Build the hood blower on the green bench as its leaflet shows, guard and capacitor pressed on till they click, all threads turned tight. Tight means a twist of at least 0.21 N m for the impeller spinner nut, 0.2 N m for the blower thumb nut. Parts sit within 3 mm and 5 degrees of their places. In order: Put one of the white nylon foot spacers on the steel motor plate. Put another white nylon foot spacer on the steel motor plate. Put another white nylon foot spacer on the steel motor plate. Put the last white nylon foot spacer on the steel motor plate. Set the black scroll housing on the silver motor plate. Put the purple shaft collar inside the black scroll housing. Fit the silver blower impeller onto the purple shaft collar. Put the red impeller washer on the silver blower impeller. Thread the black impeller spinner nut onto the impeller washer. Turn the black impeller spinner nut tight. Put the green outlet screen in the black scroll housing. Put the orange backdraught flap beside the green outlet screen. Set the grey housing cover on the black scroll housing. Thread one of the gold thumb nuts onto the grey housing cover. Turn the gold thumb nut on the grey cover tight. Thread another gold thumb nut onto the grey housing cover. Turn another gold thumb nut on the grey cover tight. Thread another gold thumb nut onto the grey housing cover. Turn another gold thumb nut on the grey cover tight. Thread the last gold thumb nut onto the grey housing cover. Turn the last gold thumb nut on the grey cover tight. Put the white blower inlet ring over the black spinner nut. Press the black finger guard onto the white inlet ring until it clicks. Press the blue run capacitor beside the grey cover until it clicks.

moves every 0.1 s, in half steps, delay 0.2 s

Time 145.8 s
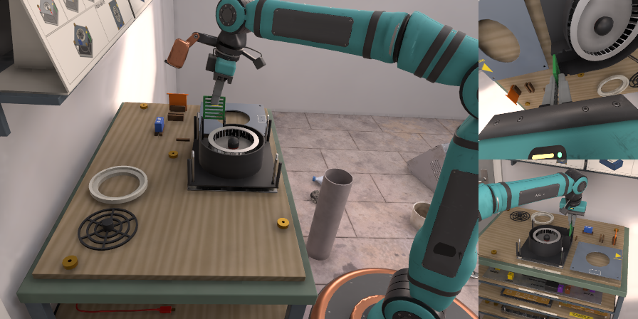C534 R492600470479598499504500400004

R502504499
R502506499
hold
hold
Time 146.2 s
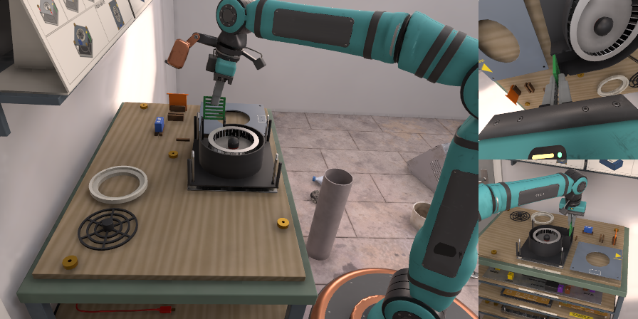C534 R493601470479598499504500400004

hold
R501522497
R501546497
R501568497
R503568498
